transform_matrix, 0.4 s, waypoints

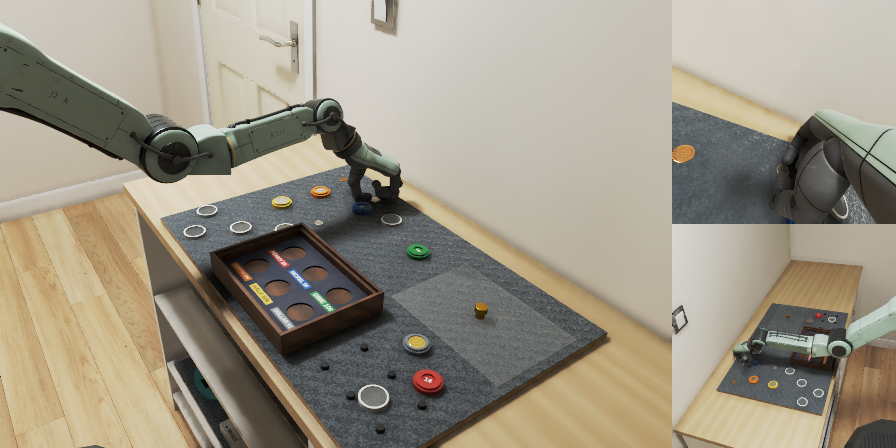R 840 -98 9, 4 -2 -100, 86 -50 4, 6, tips 22 37 128, 24 71 130, 8 52 88, -13 49 78. Base. Camera -34 -903 674, 58 62 -52, 74 -67 1
matrix: 0.502 0.864 0.036 0.840 0.865 -0.502 -0.019 -0.098 0.002 0.041 -0.999 0.009; gripper: 0.006; thumb: 0.022 0.037 0.128; index: 0.024 0.071 0.130; middle: 0.008 0.052 0.088; ring: -0.013 0.049 0.078
base: 0.000 0.000 0.000

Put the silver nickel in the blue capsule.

matrix: 0.499 0.866 0.036 0.839 0.867 -0.498 -0.019 -0.098 0.001 0.041 -0.999 0.015; gripper: 0.000; thumb: 0.023 0.042 0.126; index: 0.025 0.065 0.128; middle: 0.008 0.053 0.081; ring: -0.013 0.049 0.073
